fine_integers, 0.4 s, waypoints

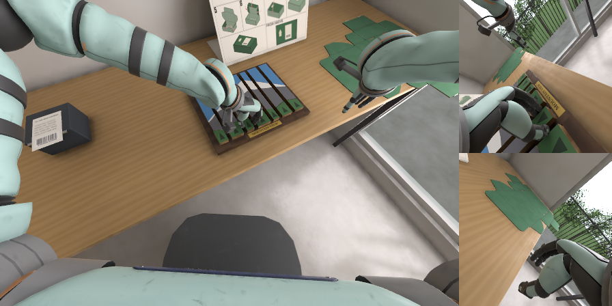R 518 -342 880, 0 0 -100, 47 -88 0, 40, tips 13 13 105, 20 66 105, 5 65 105. L 477 -38 838, 0 0 -100, -48 88 0, 25, tips 12 -20 104, 20 -57 105, 5 -59 105. Base. Camera 193 3 1239, 41 3 -91, 5 -100 -1
51755,-34223,87970,-30467,-7623,19,4015,1255,1277,10457,2032,6571,10528,519,6533,10506,47651,-3849,83829,-7741,30434,25,2526,1199,-2007,10433,1962,-5735,10467,469,-5850,10496,0,0,0

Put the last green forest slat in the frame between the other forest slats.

48074,-37921,91994,-30472,-7608,9,7024,1252,-213,10459,2034,8098,10532,520,8050,10508,47594,-3897,85008,-7744,30431,24,2678,1201,-1966,10437,1960,-5845,10465,468,-5905,10495,2,0,0
